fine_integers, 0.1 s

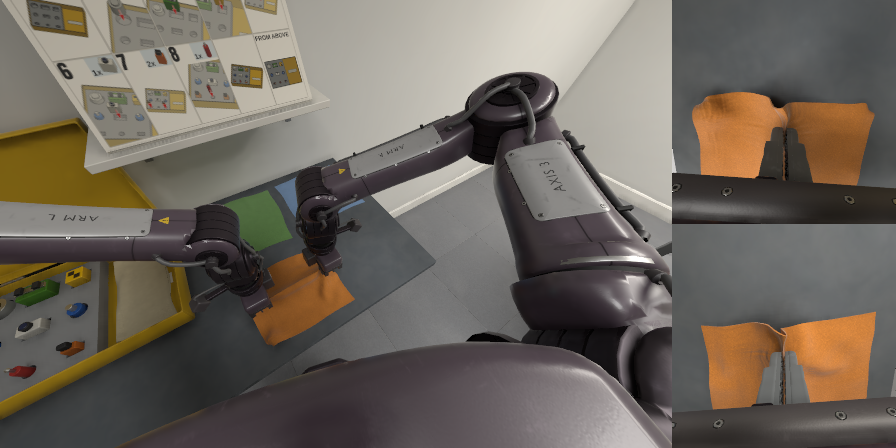R 406 -60 42, 0 0 -100, -96 -29 0, 2. L 356 107 41, 0 0 -100, 96 28 0, 2. Base. Head -15 52. Camera 128 -19 597, 59 -16 -79, -26 -97 0
40591,-5974,4229,-25177,18773,30,236,35648,10660,4115,-18773,-25151,-14,234,0,0,0,-2629,9062

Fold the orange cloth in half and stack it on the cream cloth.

40613,-5947,5119,-25174,18790,28,485,35633,10633,5058,-18769,-25152,-16,511,-1,3,0,-2609,9065
